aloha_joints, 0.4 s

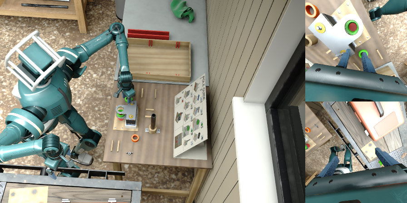R joints -5 127 33 102 -47 103 -150, 341 -338 411, 0 0 -100, 0 -100 0, 110. L joints 105 65 -110 125 -88 81 121, 365 257 127, 0 0 -100, -88 47 0, 36. Torso joints 391. Base. Camera 895 -753 1871, -19 51 -84, 92 39 4
[1.835, 1.132, -1.916, 2.185, -1.541, 1.419, 2.112, 0.33, -0.092, 2.212, 0.581, 1.786, -0.828, 1.799, -2.612, 1.00, 0.391, 0.000, 0.000, 0.000]

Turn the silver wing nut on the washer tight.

[1.821, 1.158, -1.904, 2.125, -1.541, 1.430, 2.377, 0.33, -0.093, 2.212, 0.581, 1.785, -0.829, 1.798, -2.613, 1.00, 0.391, 0.000, 0.000, 0.000]
